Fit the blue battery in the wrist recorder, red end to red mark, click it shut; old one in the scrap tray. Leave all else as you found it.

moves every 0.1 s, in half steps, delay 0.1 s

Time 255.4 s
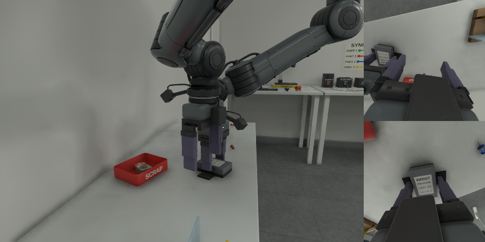C514 R522575412500600500560500580072e602478417 L511555374500600500441500420094e518470299

R500500500
R500488500
R502472504500500500522
R512454518
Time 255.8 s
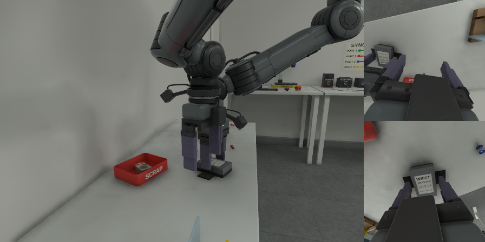C514 R522572413500600500560500580072e603479418 L511555374500600500441500420094e518470299

R524440535
R534432552
R537430559
R533442551
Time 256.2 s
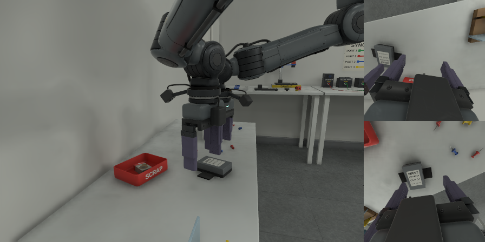C514 R529558423499600500560500580094e616480423 L511555374500600500441500420094e518470299

R522460536
R511480519
R504494507
hold
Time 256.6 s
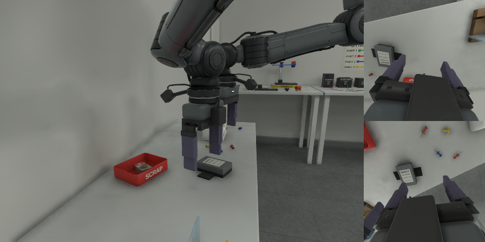C514 R532552428499600500560500580094e620480425 L511555374500600500441500420094e518470299

hold
hold
hold
hold
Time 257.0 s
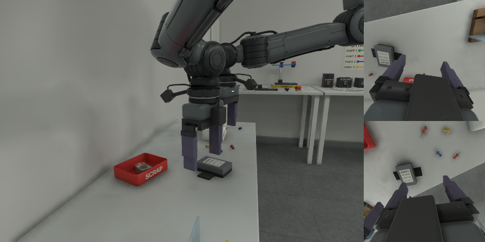C514 R532552428500600500560500580094e620480425 L511555374500600500441500420094e518470299

hold
hold
hold
hold
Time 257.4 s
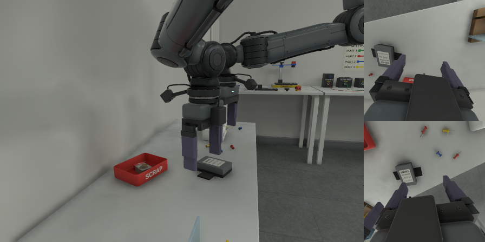C514 R532552428500600500560500580094e620480425 L511555374500600500441500420094e518470299

done
